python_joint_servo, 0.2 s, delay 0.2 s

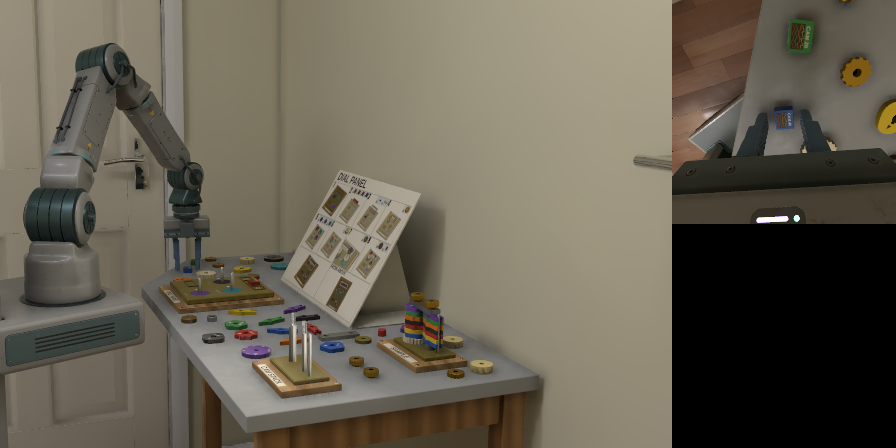R joints -44 36 -22 110 21 37 -50, 490 211 18, 0 -1 -100, 85 -52 1, 38. Torso joints 443. Base. Camera -707 -1624 513, 67 72 -18, 74 -68 1
arm.servo_j([-0.766, 0.634, -0.391, 1.927, 0.369, 0.651, -0.875])
arm.gripper.move(0.038)
torso.move(0.443)
base.move(0.000, 0.000, 0.000)

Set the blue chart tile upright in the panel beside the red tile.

arm.servo_j([-0.762, 0.637, -0.387, 1.931, 0.372, 0.644, -0.879])
